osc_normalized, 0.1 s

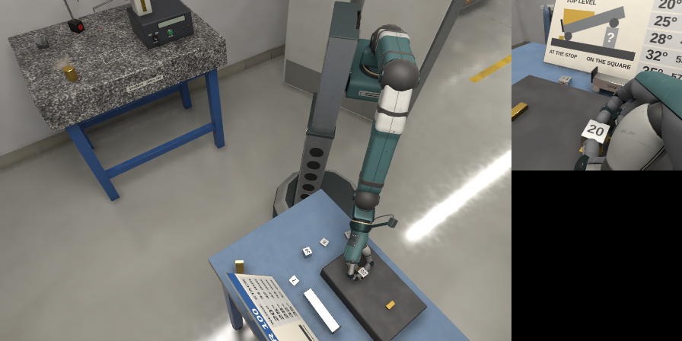R 87 -700 57, 46 -43 -78, -63 -77 5, 10, tips 17 29 107, 18 63 108, 6 45 63. Base. Camera -155 -1123 1047, -13 60 -79, 98 22 0

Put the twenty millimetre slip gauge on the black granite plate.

[0.003, 0.004, -0.003, 0.000, 0.000, 0.000, 1.00, 0.003, -0.013, 0.007, 0.000, 0.025, 0.014, 0.000, 0.000, 0.000, 0.000, 0.000, 0.000]
